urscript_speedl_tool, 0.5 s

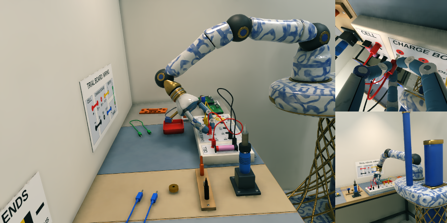R 112 354 862, 56 67 -50, 58 12 81, 13, tips 0 -7 146, 17 10 146, -13 11 150. Base. Camera 1234, -3 31 95, 100 8 0

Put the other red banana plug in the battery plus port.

speedl(in_tool([0.008, 0.003, 0.015, 0.00, 0.00, 0.00]), a=5)
rq_move(254)
set_thumb([0.000, 0.000, 0.000])
set_index([0.000, 0.000, 0.000])
set_middle([0.000, 0.000, 0.000])
set_base([0.000, 0.000, 0.000])
